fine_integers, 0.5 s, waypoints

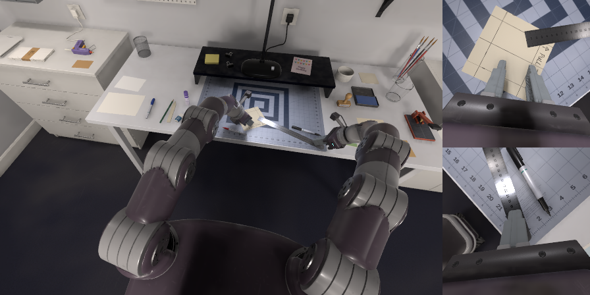R 620 -319 21, 31 47 -83, 83 -56 -1, 0. L 693 -1 21, 42 -40 -82, -69 -73 0, 36. Camera 12 10 786, 55 10 -83, 17 -99 0
62039,-31881,2055,-24374,-12926,-7486,0,69285,-110,2093,26002,-10365,8293,3575

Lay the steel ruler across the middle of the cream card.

65675,-19333,1788,-24366,-12904,-7456,43,69280,-69,1778,26025,-10371,8240,3571
